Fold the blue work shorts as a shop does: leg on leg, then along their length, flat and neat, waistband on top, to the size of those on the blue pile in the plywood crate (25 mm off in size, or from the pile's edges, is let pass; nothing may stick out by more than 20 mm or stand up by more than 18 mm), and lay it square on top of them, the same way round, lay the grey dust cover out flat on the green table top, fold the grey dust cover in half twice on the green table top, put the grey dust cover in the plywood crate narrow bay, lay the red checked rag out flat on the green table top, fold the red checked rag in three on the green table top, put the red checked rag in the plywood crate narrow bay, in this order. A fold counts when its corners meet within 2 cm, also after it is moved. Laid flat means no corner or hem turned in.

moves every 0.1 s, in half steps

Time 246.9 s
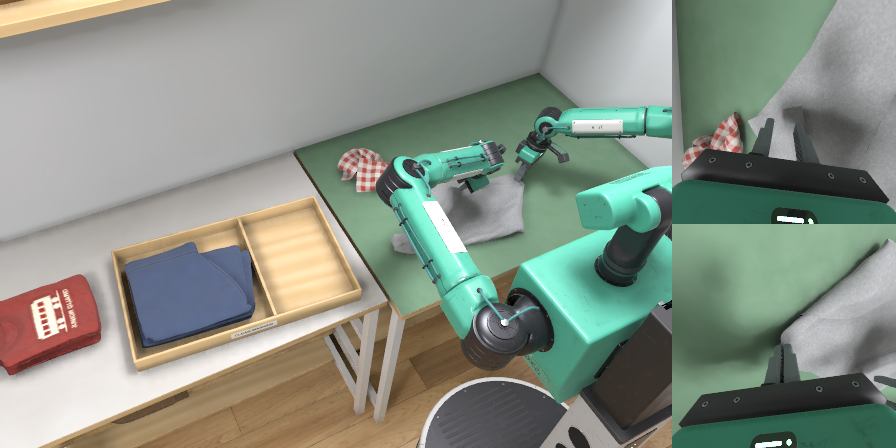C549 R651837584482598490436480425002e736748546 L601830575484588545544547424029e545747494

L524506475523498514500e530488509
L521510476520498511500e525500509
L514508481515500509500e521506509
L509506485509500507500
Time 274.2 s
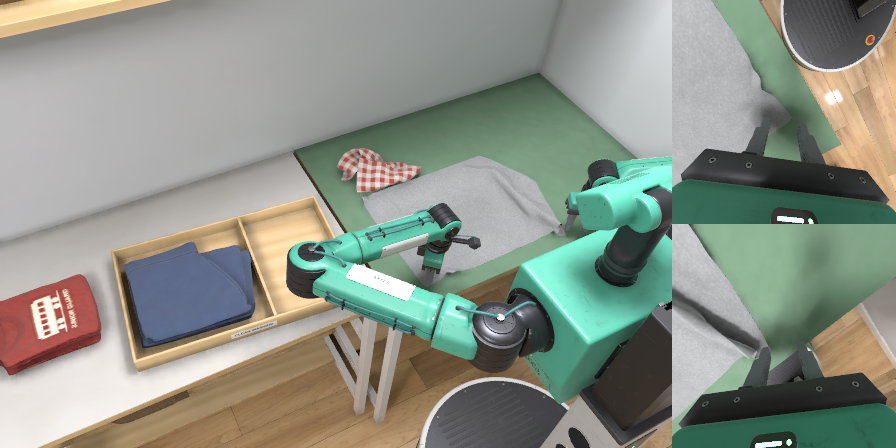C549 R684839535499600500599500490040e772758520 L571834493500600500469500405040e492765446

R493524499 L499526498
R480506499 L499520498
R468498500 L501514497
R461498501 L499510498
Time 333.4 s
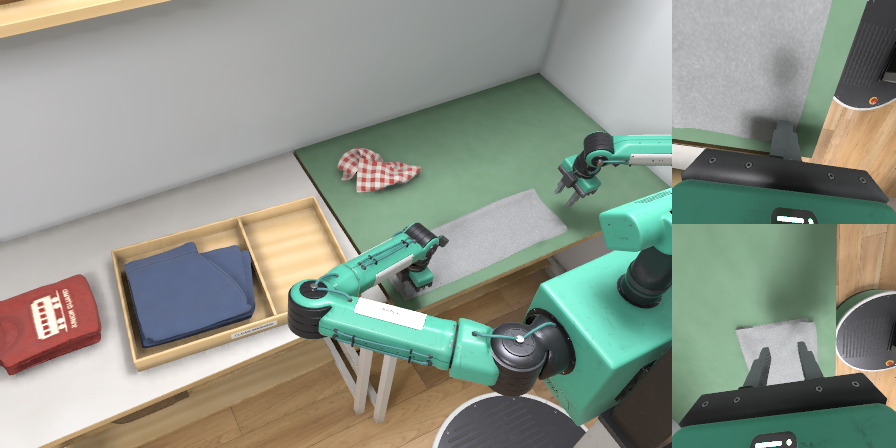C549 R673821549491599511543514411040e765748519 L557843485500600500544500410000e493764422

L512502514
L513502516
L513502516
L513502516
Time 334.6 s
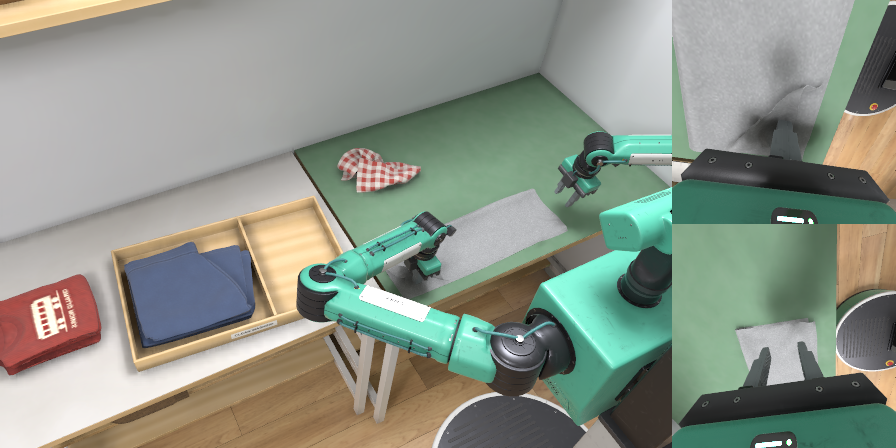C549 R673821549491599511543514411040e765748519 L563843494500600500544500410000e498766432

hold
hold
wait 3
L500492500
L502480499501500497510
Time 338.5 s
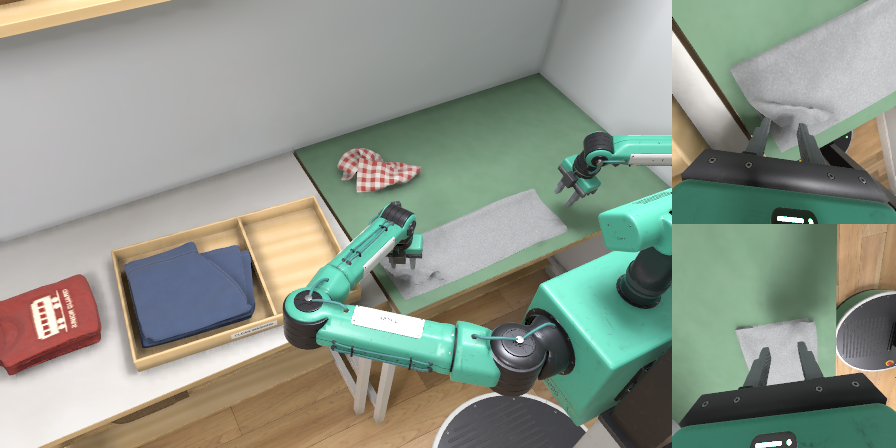C549 R673821549491599511543514411040e766748519 L552831498518598511598484486040e491763415

L497498497486466504500
L497500497491466504500
L497500497493464505500e503490512
L498502496493464505500
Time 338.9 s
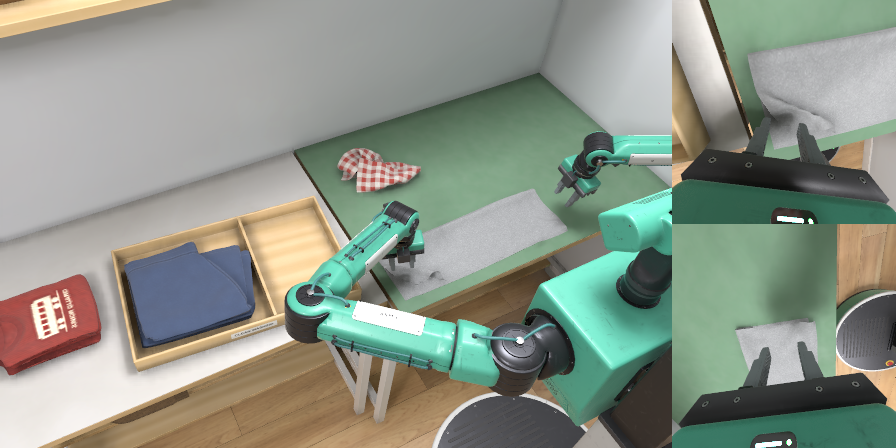C549 R673821549491599511543514411040e766748519 L552831497512599508598487512040e492762418

L499502498493464505500
L499506498493464505500
L497508499493464505497
L497508497493464505500
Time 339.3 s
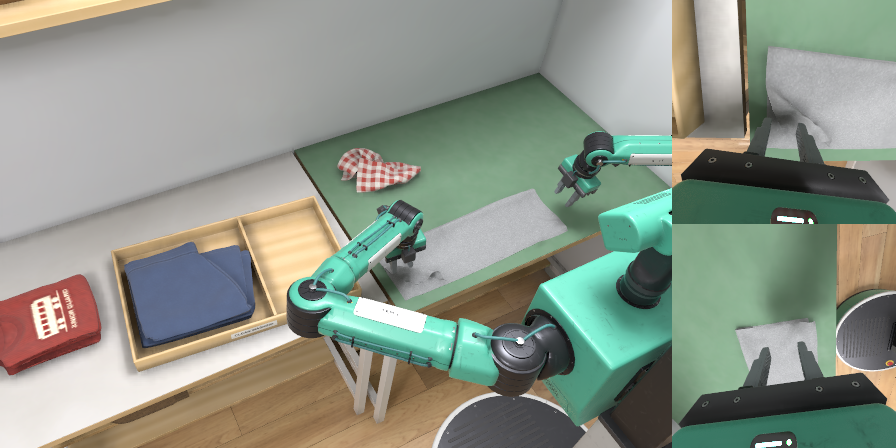C549 R673821550491599511543514411040e766748519 L551833498507600505592491538037e493762421

L498508496494464507500
L498510496494464507500
L499510498495464504500
L499510498495468504500
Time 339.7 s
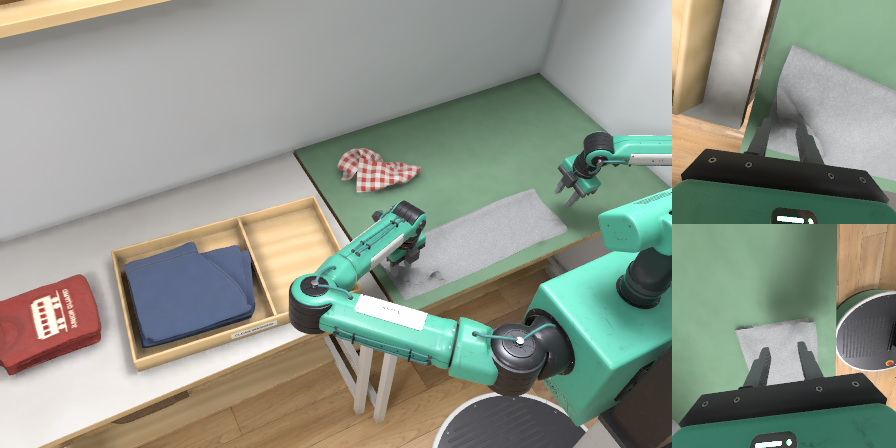C549 R673821550491599511543514411040e766748519 L551835497503600502579496561037e494763424

L498508496495472504500e507498517
L500506496497480503500
L501504497499486503500
L499502498498492501500
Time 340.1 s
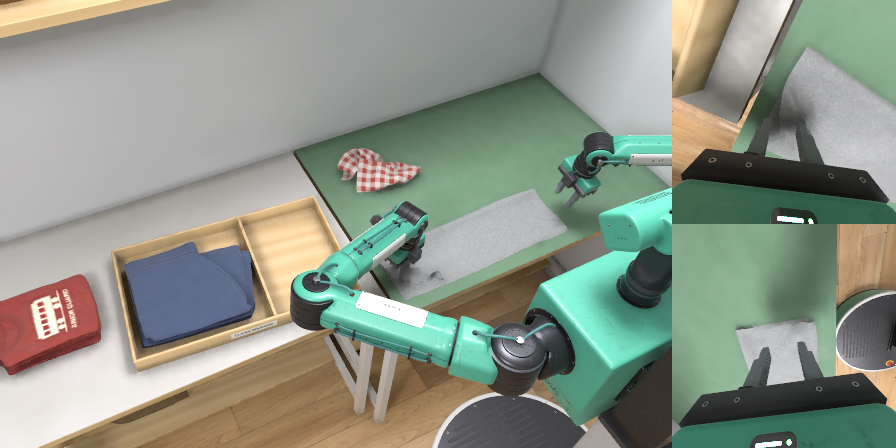C549 R673821549491599511543514411040e766748519 L551836497500600500570500571037e495763426

hold
L499498498
hold
hold
L501504497
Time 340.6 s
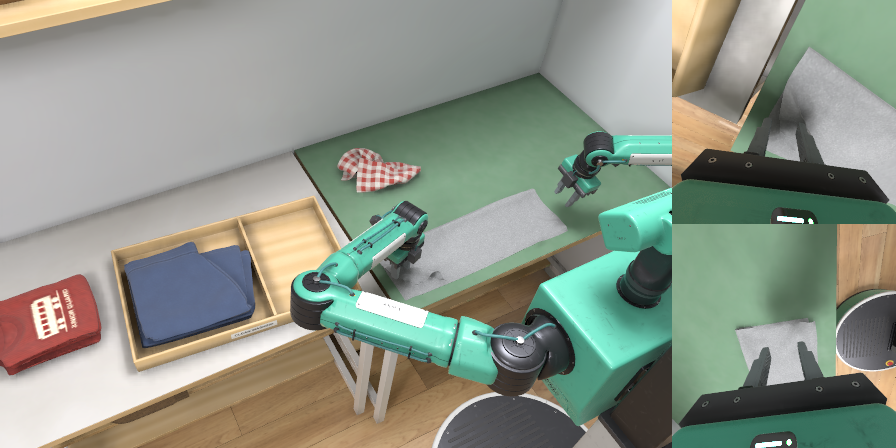C549 R673821549491599511543514411040e766748519 L551836497500600500570500572037e495763426

L500508496500498500500
L500516496500494500500
L500520496500492500500
L500520496500494500500
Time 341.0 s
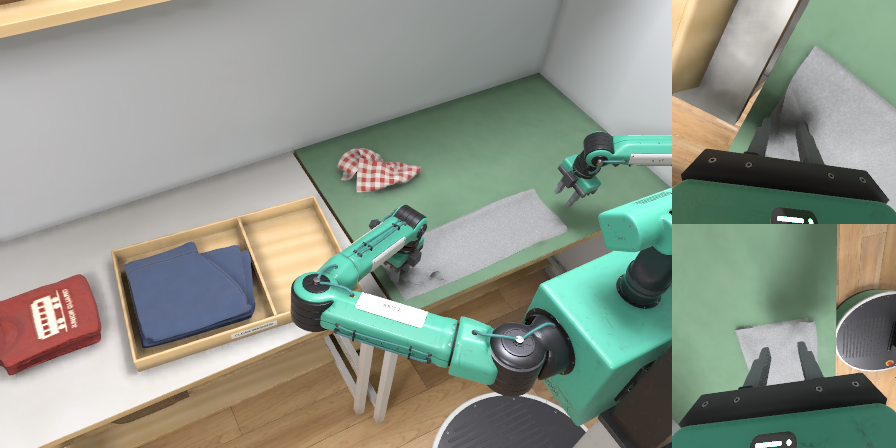C549 R673821550491599511543514411040e766748519 L551840497500600500567500574037e495764426

L500518496500494500500
L500514496
L501508497503496501500
hold
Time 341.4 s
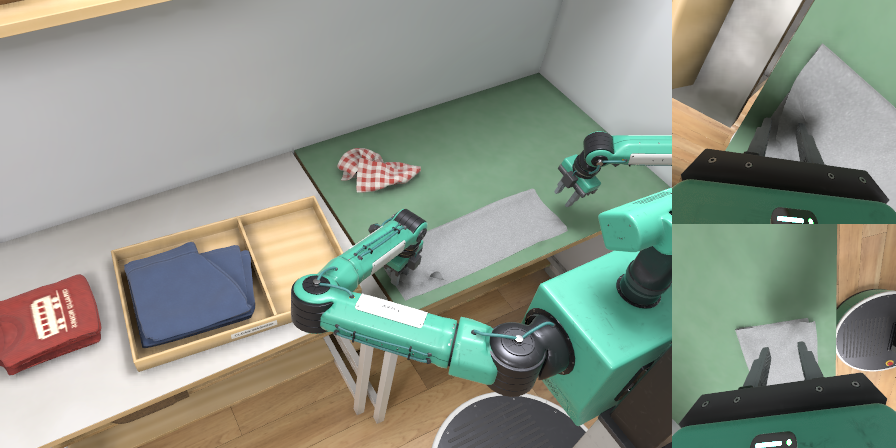C549 R673821550491599511543514411040e766748519 L551843496500600500565500576037e495766426

L499500498500500500500
L499500498500500500497
L499500498500500500500
hold
hold
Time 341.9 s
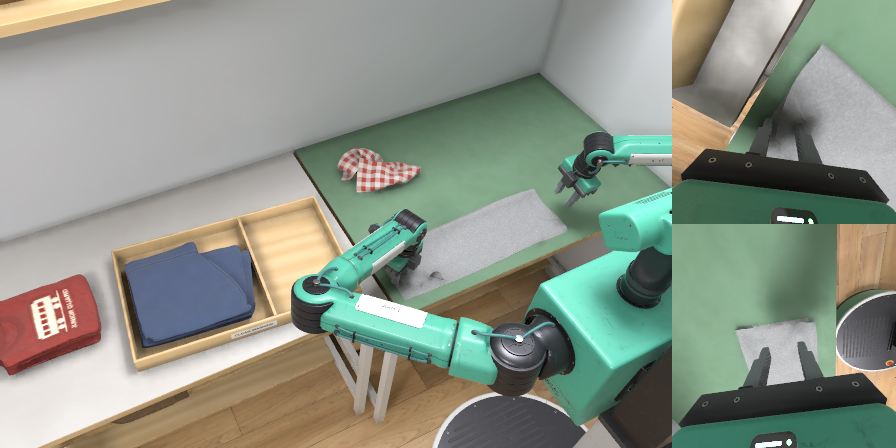C549 R673821550491599511543514411040e766748519 L551843496500600500565500576034e495766426

hold
L501500497500500500497
L498500496
L498500494500500500495
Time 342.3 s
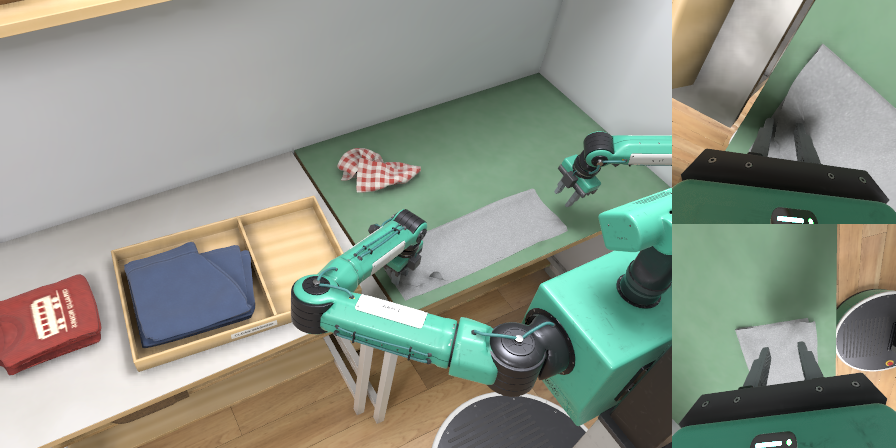C549 R673821550491599511543514411040e766748519 L551843496500600500565500576026e495766426

L497500493
L495500493500500500494
L495500493
L495500493500500500495
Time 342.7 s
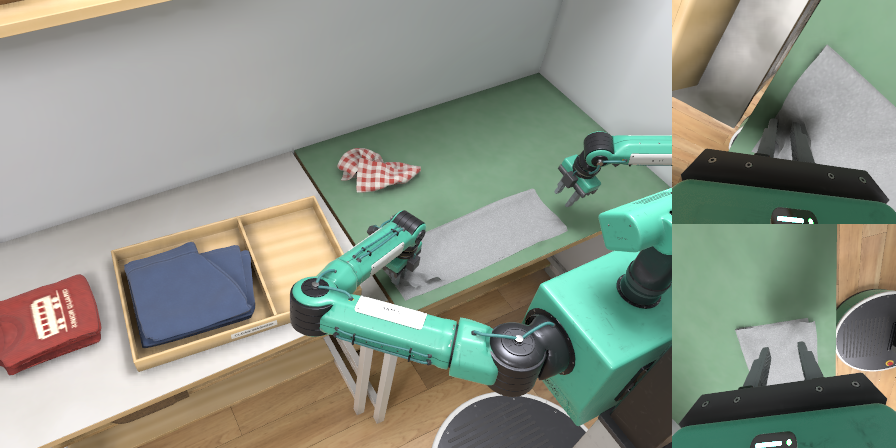C549 R673821549491599511543514411040e766748519 L550843495500600501565500576015e494766424

L497500493
L498500494498500501495
L498500494
L496502495500500500496
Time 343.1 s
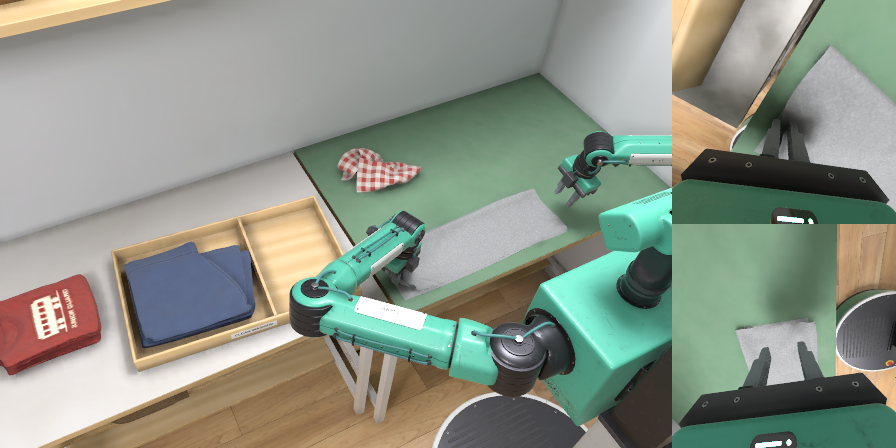C549 R673821550491599511543514411040e766748519 L550843494500600500565500576005e494766424

L495502493
L494500492500500500495
hold
L497502493
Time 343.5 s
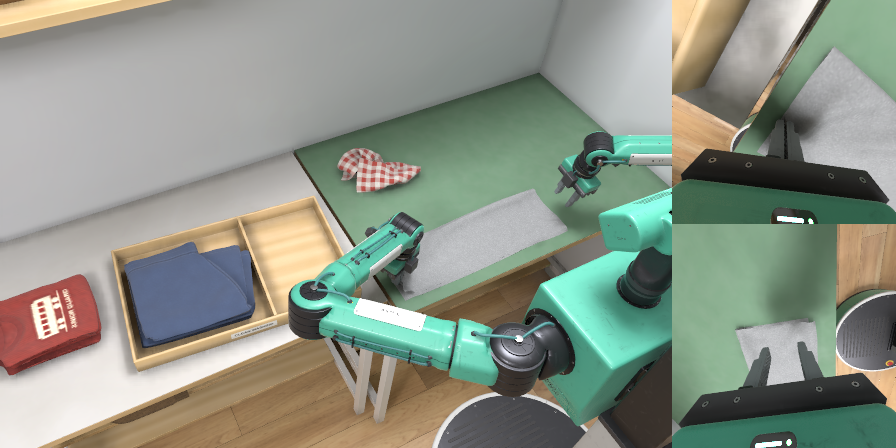C549 R673821549491599511543514411040e766748519 L549843494500600500565500576002e494766422

hold
hold
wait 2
L500500494
L500498489
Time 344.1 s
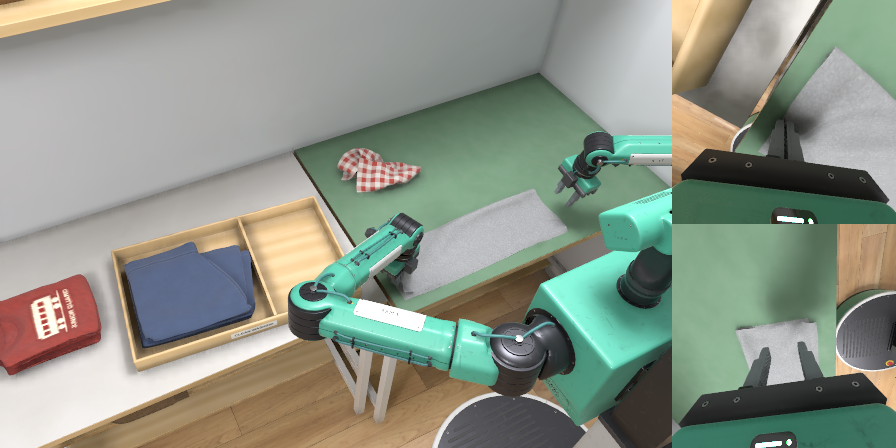C549 R673821550491599511543514411040e766748519 L549843493500600500564500576002e493766422

L502498488
L502496488
L502496488
L501496491
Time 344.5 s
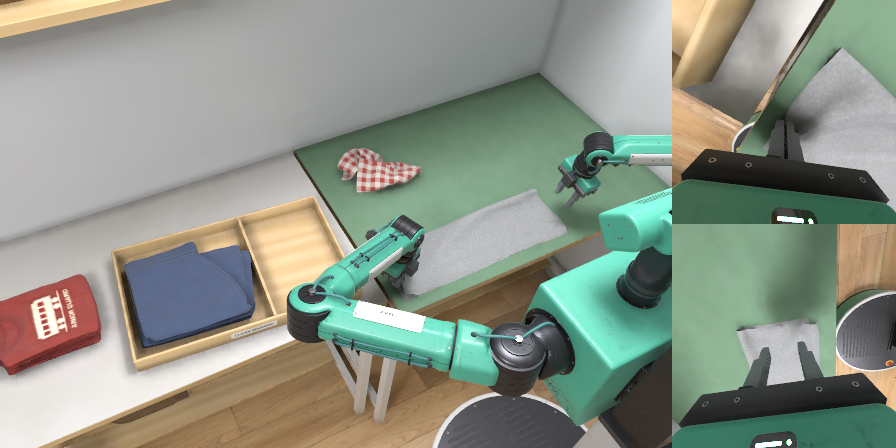C549 R673821549491599511543514411040e766748519 L549842491500600500565500576002e493766420

hold
hold
L501498497
hold
L499498498500500500522
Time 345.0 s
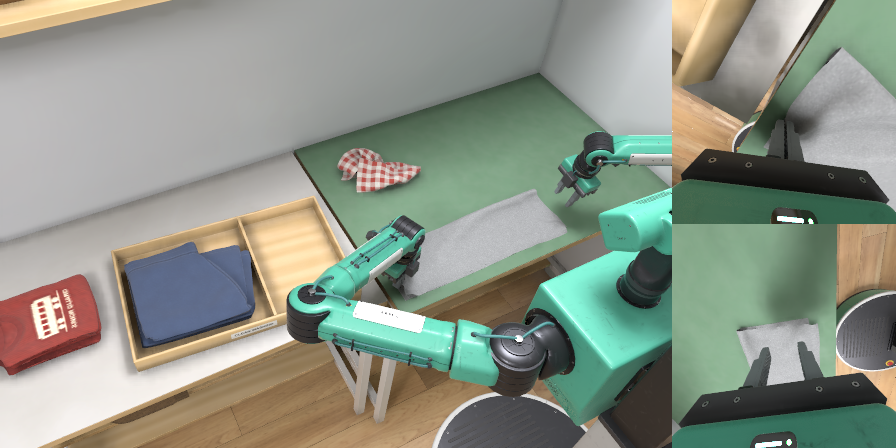C549 R673821550491599511543514411040e766748519 L549842490500600500565500576002e493766420

hold
L498498496
L498498494
L494498492
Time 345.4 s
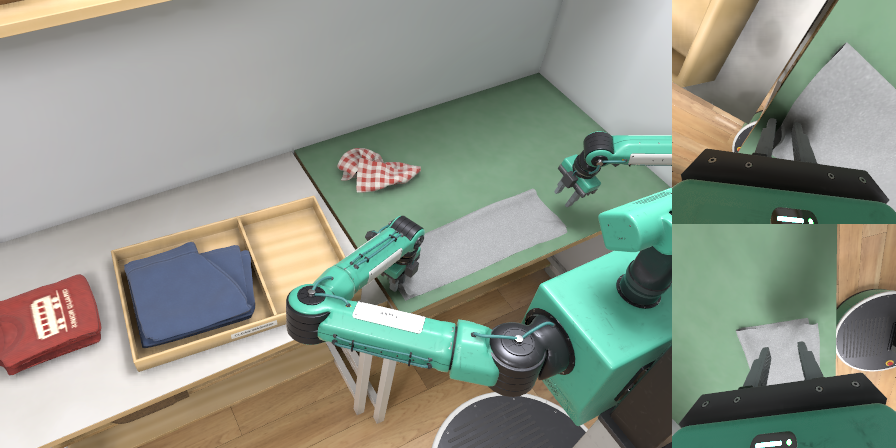C549 R673821550491599511543514411040e766748519 L549842490500600500564500576024e493766419

L494498490
L493498488
L489498485e497494488
L483496481e494490481
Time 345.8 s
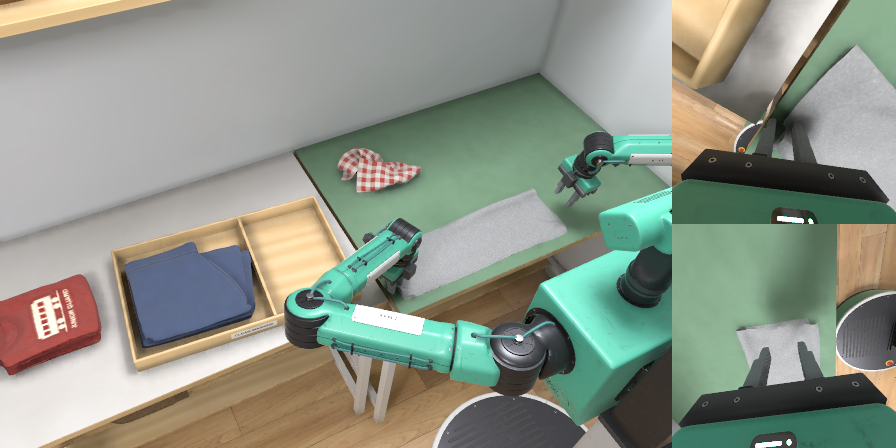C549 R673821550491599511543514411040e766748519 L547842487500600500564500576024e492765417

L482488477
L484478476500502500503
L488464488500506500500
L496460495500514500506
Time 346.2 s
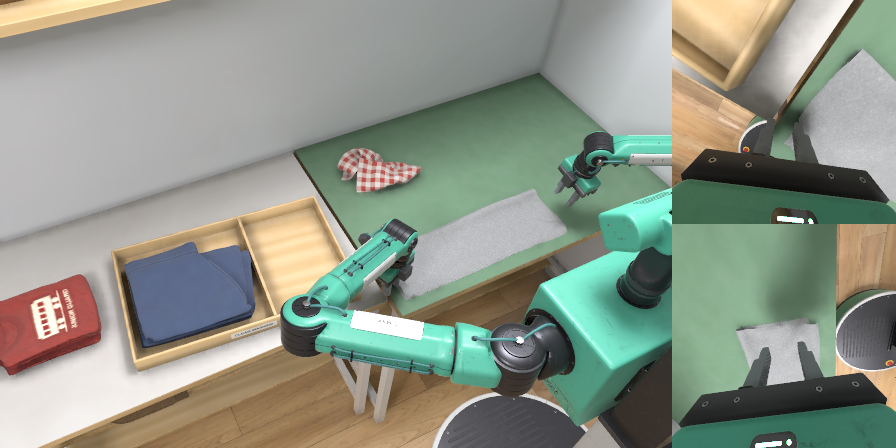C549 R673821549491599511543514411040e766748519 L544837484500600500567500574031e490763411

L501458508500520500500
L502462516500524500504
L507464527500526500500
L507466534500526500503
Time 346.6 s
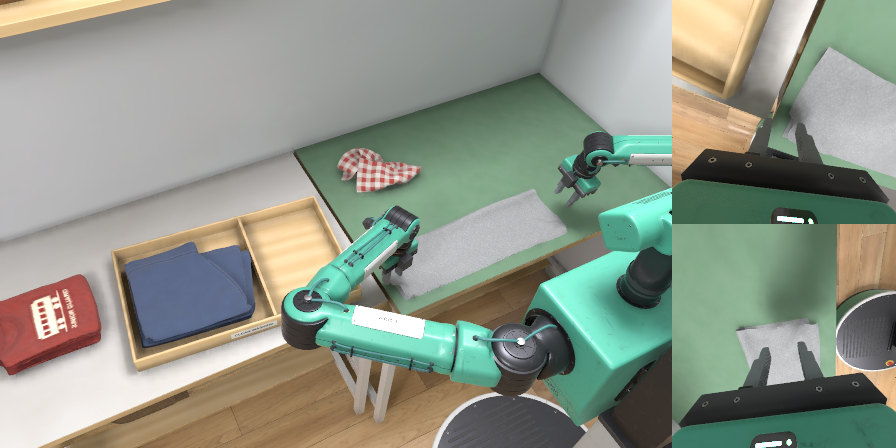C549 R673821549491599511543514411040e766748519 L545829488500600500579500562038e491760413

L512472538500524500500
L512478540500522500500
L512484534500516500500
L508488525501510502500
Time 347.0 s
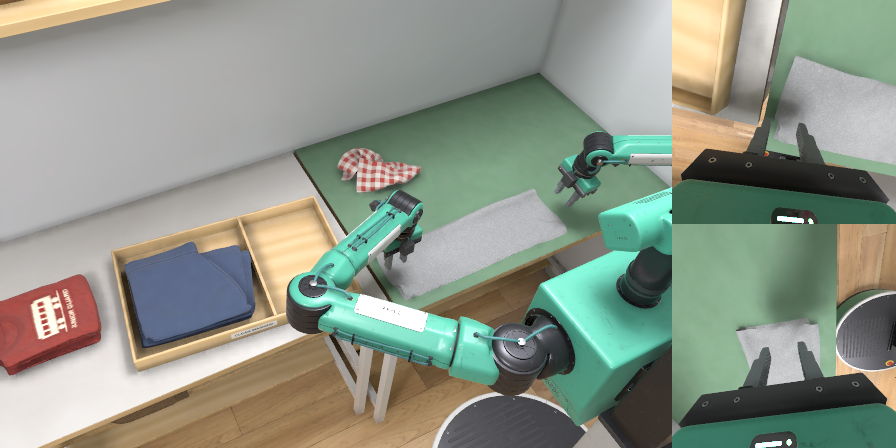C549 R673821550491599511543514411040e766748519 L546825496500600500586500551038e493758421

L505494513
L502498504502502499503e503494507
L499498498
hold
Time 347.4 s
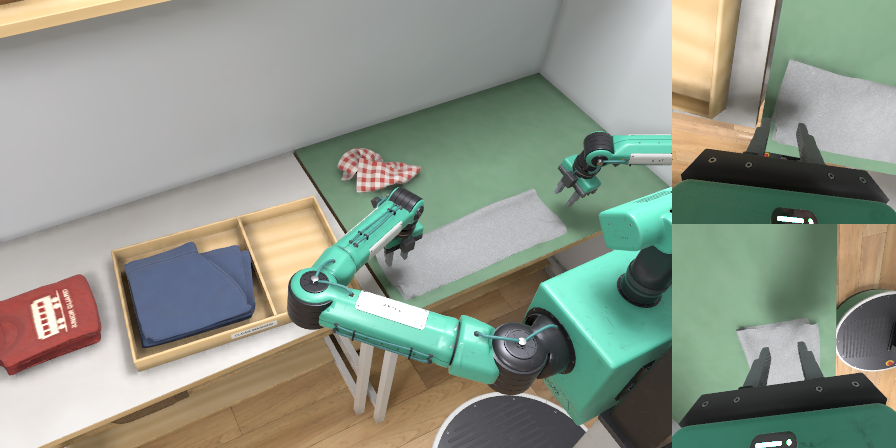C549 R673821549491599511543514411040e766748519 L547824498500600500587500549038e494757423

hold
L499500498500500500503
hold
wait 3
L504498494500506500500
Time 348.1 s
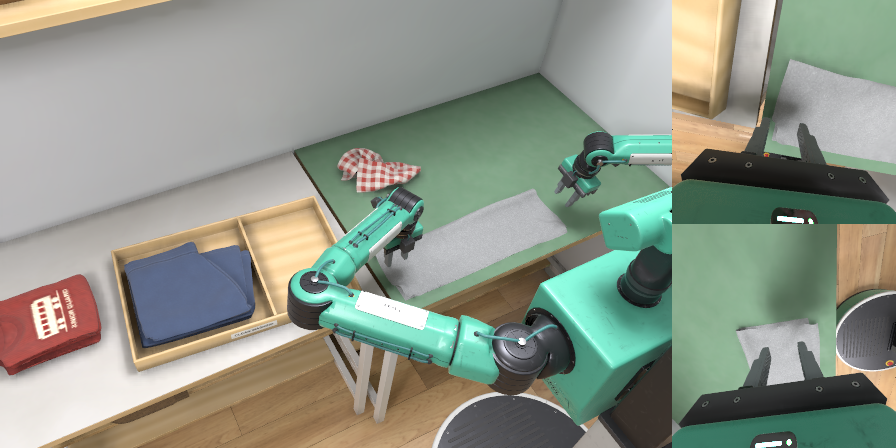C549 R673821549491599511543514411040e766748519 L547825498500600500587500549041e493757423

L506498489500512500500
L511498485500520500500
L515498479500526500500
L519498477500530500500
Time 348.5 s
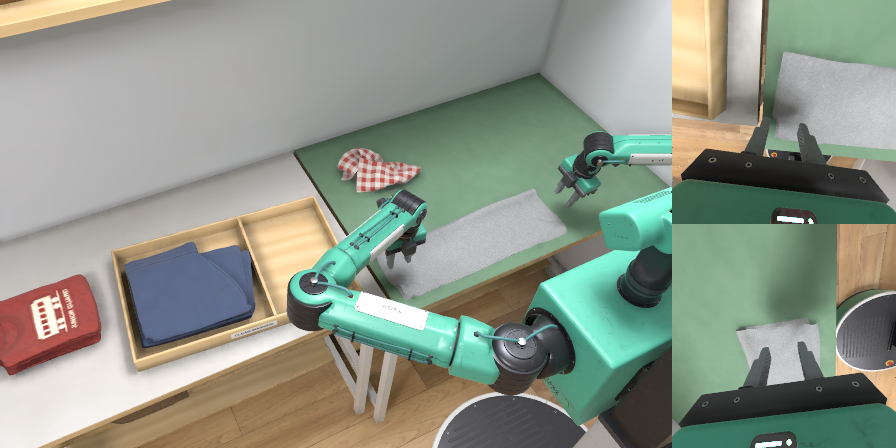C549 R673821550491599511543514411040e766748519 L549825495500600500593500537041e493757422

L517500478500530500500
L517500478500530500500
L517498478500530500500
L517498478500530500500
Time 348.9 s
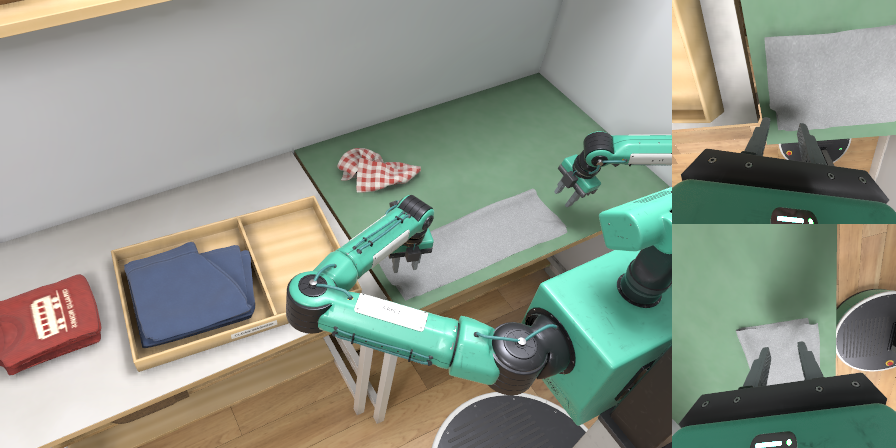C549 R673821550491599511543514411040e766748519 L553825491500600500599500516041e493757421

L517498478500530500500
L515498479500528500500e499494498
L514498481500524500500
L510498487500518500500
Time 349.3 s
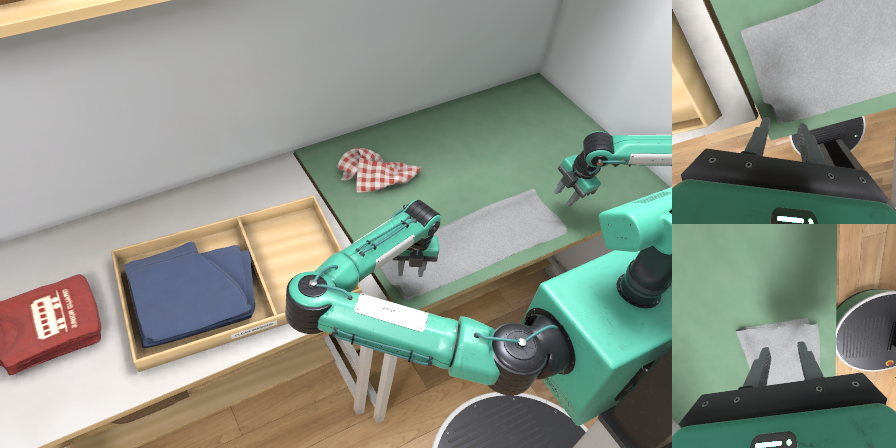C549 R673821549491599511543514411040e766748519 L556825487500600500600500495041e493757420

L507498491500512500500
hold
hold
hold
R499498498
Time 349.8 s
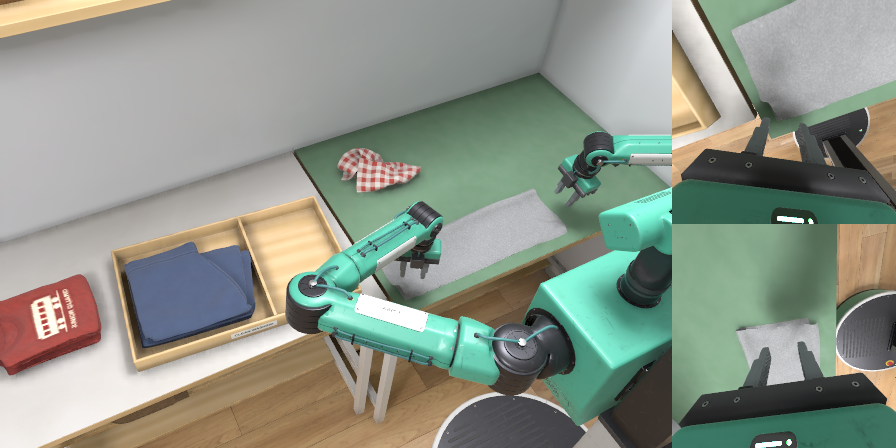C549 R673821550491599511543514411040e766748519 L557825486500600500599500490041e493757420

R497498499 B500500498
R493498499500498500500 B501500496
R488498498 B501501494
R484498498500496500500 B502501492
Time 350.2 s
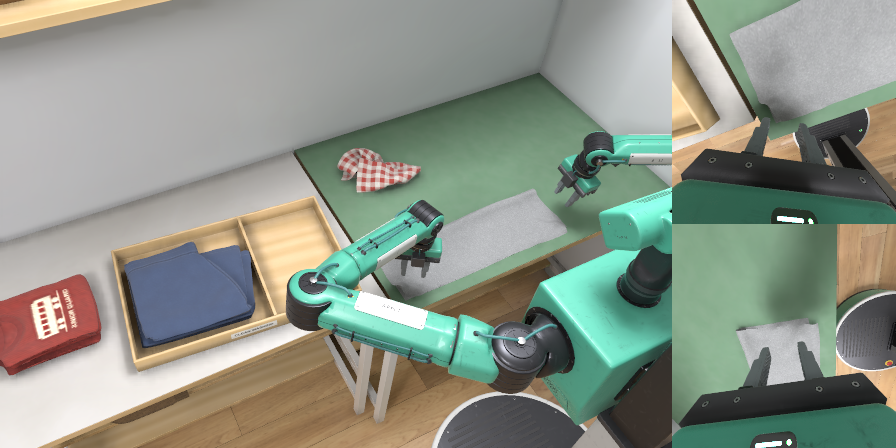C549 R673821550491599511543514411040e765748519 L558825487500600500599500489041e493757422

R481498497500496500500 B502501489
R480498498500494500500 B503501487
R478498498500494500500 B503501486
R473498498500494500500 B503501485
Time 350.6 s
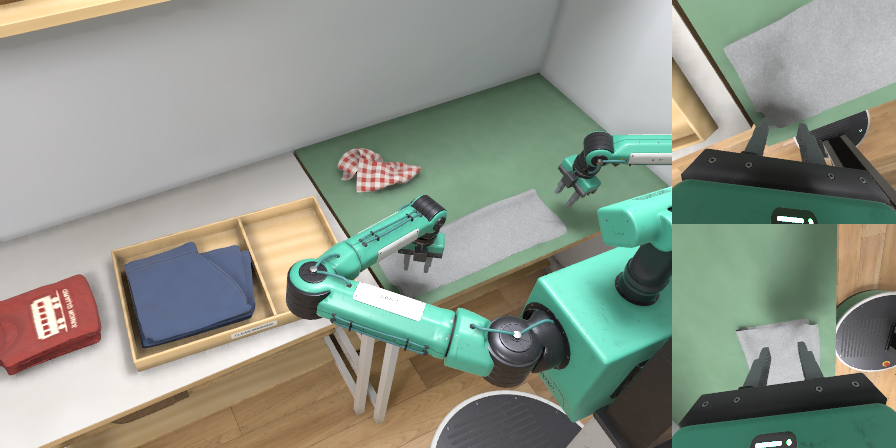C549 R673821550492599511543513411040e765747519 L560825492500600500599500485041e493757428

R468498496500494500500 B503501483
R466498497501492502500 B504501481
R464498497501492502500e468486522 B504501479
R464500497500492500500e467490525 B504502478
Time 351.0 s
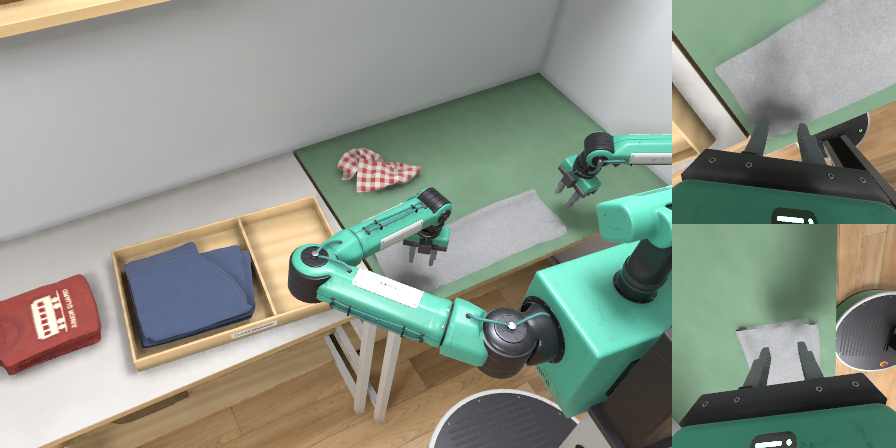C549 R673821550491599511543514411040e765745518 L564825498500600500598500479041e493757438

R462498496500492500500e463492526 B505502478
R459496495500490500500 B505502476
R458498498500490500500 B505502476
R458498498500490500500 B505502475
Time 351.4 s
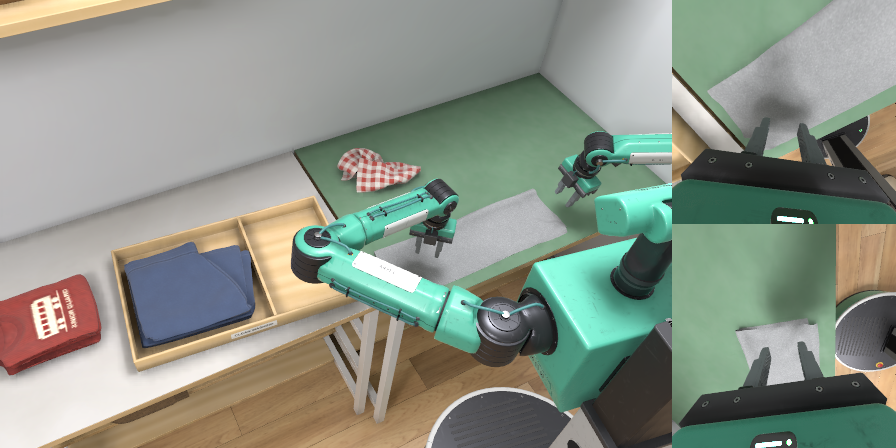C549 R673821549491599511543513411040e764744517 L569825505500600500596500473041e495757450

R457498496500490500500 B505501475
R457498496500490500500 B505501475
R458498498501490502500 B505502476
R458498498501490502500 B505502476
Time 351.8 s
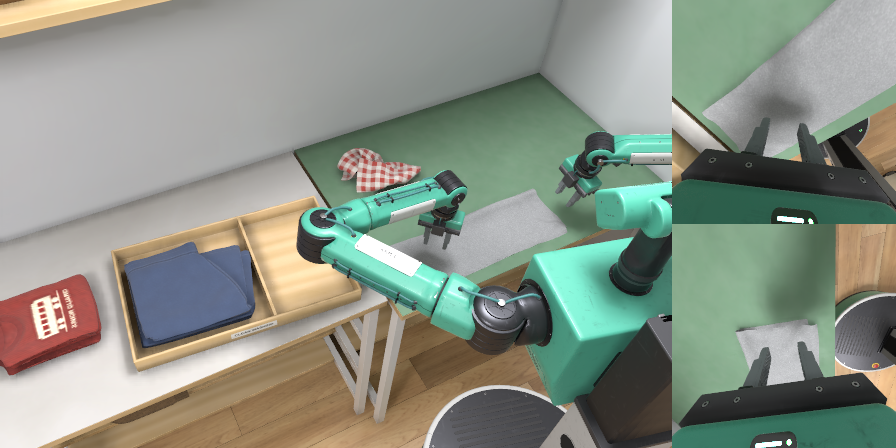C549 R674821550491599511543514411040e764743516 L576824513500600500594500466041e497757463

R457498496500490500500 B505502476
R460498497500492500500 B505502476
R462498496502492499500e464492523 B505502477
R462498498502492499500 B504501478
